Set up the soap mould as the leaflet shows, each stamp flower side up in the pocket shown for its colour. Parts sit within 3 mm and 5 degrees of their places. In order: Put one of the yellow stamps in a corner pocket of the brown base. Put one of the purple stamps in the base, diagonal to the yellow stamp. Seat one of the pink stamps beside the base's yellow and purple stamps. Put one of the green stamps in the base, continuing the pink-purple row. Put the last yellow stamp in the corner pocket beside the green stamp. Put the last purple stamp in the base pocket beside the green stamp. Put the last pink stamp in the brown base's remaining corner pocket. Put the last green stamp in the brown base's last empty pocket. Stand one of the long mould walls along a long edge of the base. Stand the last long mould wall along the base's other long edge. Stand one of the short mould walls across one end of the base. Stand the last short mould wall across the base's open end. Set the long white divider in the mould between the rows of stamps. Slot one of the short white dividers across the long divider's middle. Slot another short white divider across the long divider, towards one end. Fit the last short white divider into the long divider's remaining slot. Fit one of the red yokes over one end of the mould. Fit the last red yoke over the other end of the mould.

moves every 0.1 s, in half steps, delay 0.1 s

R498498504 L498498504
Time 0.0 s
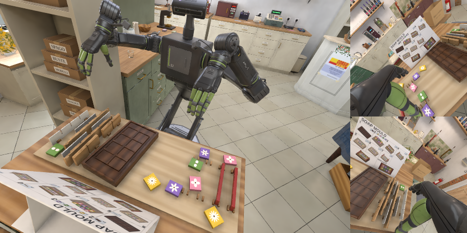C540 R429583416500600501447501415096t515488623i521606624m504606625r487607622l472604602e415574497 L529589378500600500553500585096t515512623i521394624m504394625r487393622l472396602e598589414

R498494504 L498492504
R500482504e501484498 L501480503e498484499
R501464503e501466498 L501464503e500466500
R501450503e501454498 L498450504e500454500
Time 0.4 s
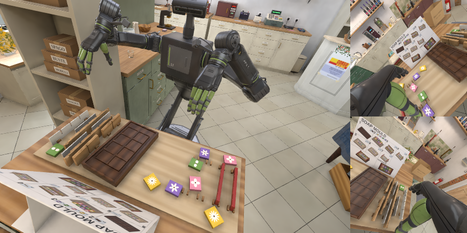C540 R429579416500600501447501415096t515488623i521606624m504606625r487607622l472604602e415570497 L529585378500600500553499585096t515512623i521394624m504394625r487393622l472396602e598586414

R498444504e503450499 L498444504e496450498
R498448504e503452499 L498446504e495454497
R500452504e503456499 L500452504e496458498
R501458503e501462498 L500458504e498462499
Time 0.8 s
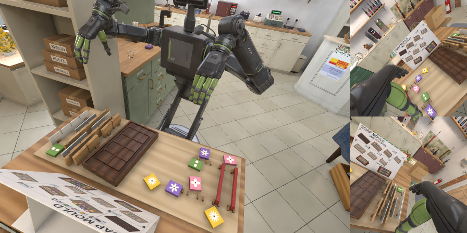C540 R429568416500600501447501415096t515488623i521606624m504606625r487607622l472604602e416560496 L529574378500600500553499585096t515512623i521394624m504394625r487393622l472396602e598575414

R501456503e501460498 L501456503e498458499
R498456504e500458500 L499456502e500456500
R498464504e497464501 L498462504e502462501
R498478504e497476501 L498476504e504474502
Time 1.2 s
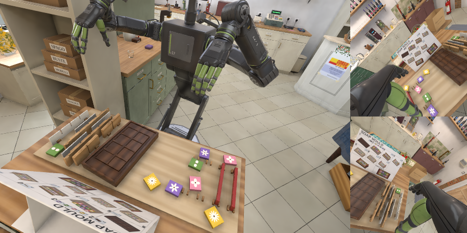C540 R429559416500600501447501415096t515488623i521606624m504606625r487607622l472604602e416551496 L529566378500600500553499585096t515512623i521394624m504394625r487393622l472396602e598567414

R500492504
L500500504
hold
hold
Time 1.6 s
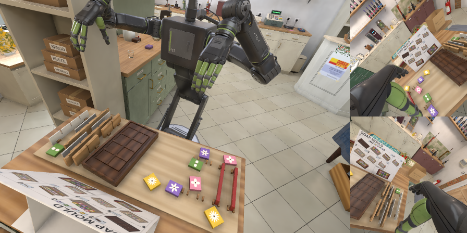C540 R429559416500600501447501415096t515488623i521606624m504606625r487607622l472604602e415550497 L529565378500600500553499585096t515512623i521394624m504394625r487393622l472396602e599565414

hold
B501503498
B505511492
B510522482
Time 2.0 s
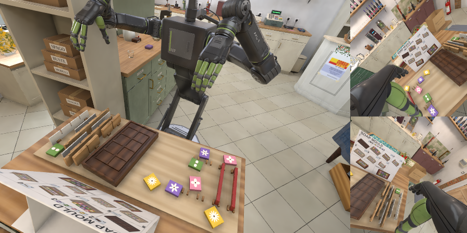C540 R429558417500600501447501415096t515488623i521606624m504606625r487607622l472604602e416550496 L528565377501600500554500584096t515512623i521394624m504394625r487393622l472396602e599565412

B515533473
B519542467
R508498493 B522549462
B524553459
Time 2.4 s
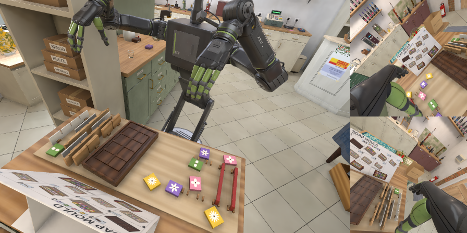C540 R429559409500600501439501421096t515488623i521606624m504606625r487607622l472604602e424550491 L525565361501600500562499579096t515512623i521394624m504394625r487393622l472396602e598565390

B525553457
B525551459
B522547463
B518540469
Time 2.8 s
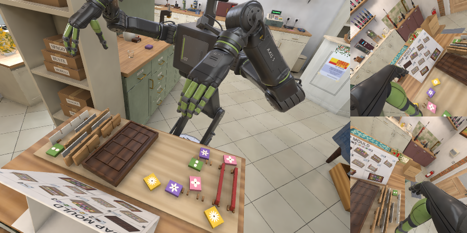C540 R429559401500600501430501429096t515488623i521606624m504606625r487607622l472604602e433550483 L518565341500600501571499571096t515512623i521394624m504394625r487393622l472396602e593565362

B514530475
B509519484
hold
hold
